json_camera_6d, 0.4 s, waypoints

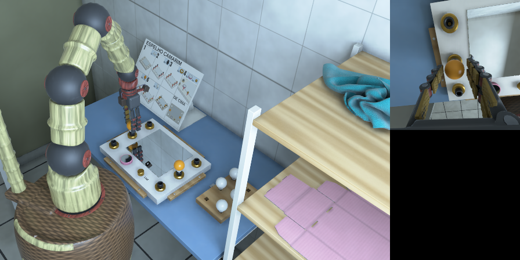R -282 -27 1832, -4 75 67, 62 54 -57, 54. Base. Camera 1307, 5 -75 -66
{"arm": {"position": [-0.282, -0.027, 1.832], "rotation": [0.783, -0.387, 0.486, 0.620, 0.543, -0.567], "gripper": 0.054}, "base": [0.000, 0.000, 0.000]}

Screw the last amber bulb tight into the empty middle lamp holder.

{"arm": {"position": [-0.282, -0.026, 1.832], "rotation": [0.788, -0.383, 0.482, 0.614, 0.545, -0.571], "gripper": 0.038}, "base": [0.000, 0.000, 0.000]}
